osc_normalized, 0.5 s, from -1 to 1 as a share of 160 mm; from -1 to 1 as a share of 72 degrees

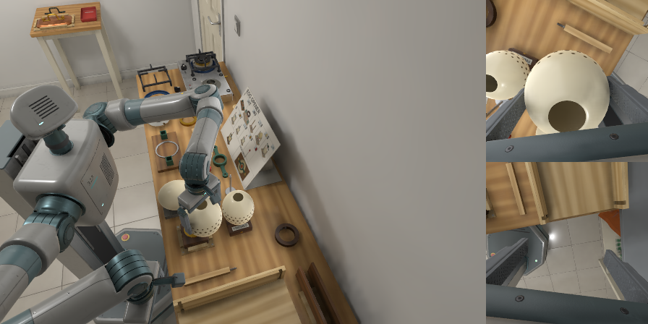R 409 -429 325, 0 0 -100, 0 -100 0, 128. L 492 -117 271, 1 0 -100, -61 -79 0, 127. Base. Camera 619 -641 1166, 0 65 -76, 100 2 2

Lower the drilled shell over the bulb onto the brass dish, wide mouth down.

[0.000, 0.000, 0.000, 0.000, 0.000, 0.000, -1.00, -0.287, 0.302, -0.054, 0.000, 0.000, 0.000, -0.89, 0.000, 0.000, 0.000]
